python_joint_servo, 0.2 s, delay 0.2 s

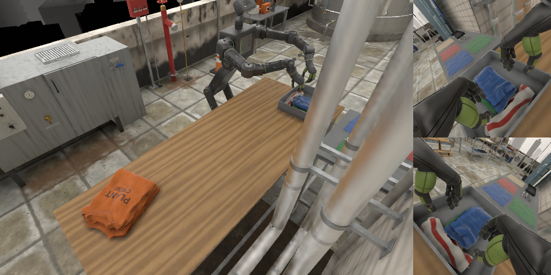R joints 79 21 -80 78 63 -63 50, 593 -8 181, -14 17 -98, 97 24 -9, 29, tips 15 25 124, 21 69 125, 4 69 125, -13 70 122, -28 71 109. L joints 78 37 -78 80 77 -59 26, 596 132 183, -16 -16 -97, -93 35 10, 29, tips 15 -24 124, 21 -69 125, 4 -69 125, -12 -70 121, -28 -72 109. Torso joints 464. Base. Camera 1133 -1571 1113, -51 52 -68, 74 67 -4
right.servo_j([1.380, 0.362, -1.405, 1.364, 1.104, -1.106, 0.871])
right.gripper.move(0.029)
right.move_thumb(0.015, 0.025, 0.124)
right.move_index(0.021, 0.069, 0.125)
right.move_middle(0.004, 0.069, 0.125)
right.move_ring(-0.013, 0.070, 0.122)
right.move_little(-0.028, 0.071, 0.109)
left.servo_j([1.363, 0.648, -1.364, 1.404, 1.350, -1.037, 0.462])
left.gripper.move(0.029)
left.move_thumb(0.015, -0.024, 0.124)
left.move_index(0.021, -0.069, 0.125)
left.move_middle(0.004, -0.069, 0.125)
left.move_ring(-0.012, -0.070, 0.121)
left.move_little(-0.028, -0.072, 0.109)
torso.move(0.464)
base.move(0.000, 0.000, 0.000)

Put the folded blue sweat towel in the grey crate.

right.servo_j([1.398, 0.474, -1.436, 1.552, 1.062, -1.141, 0.981])
right.gripper.move(0.039)
right.move_thumb(0.015, 0.019, 0.124)
right.move_index(0.021, 0.074, 0.125)
right.move_middle(0.004, 0.075, 0.125)
right.move_ring(-0.013, 0.075, 0.122)
right.move_little(-0.028, 0.077, 0.109)
left.servo_j([1.364, 0.732, -1.371, 1.561, 1.278, -1.050, 0.578])
left.gripper.move(0.039)
left.move_thumb(0.015, -0.019, 0.124)
left.move_index(0.021, -0.074, 0.125)
left.move_middle(0.004, -0.074, 0.125)
left.move_ring(-0.013, -0.075, 0.121)
left.move_little(-0.028, -0.077, 0.109)
torso.move(0.463)
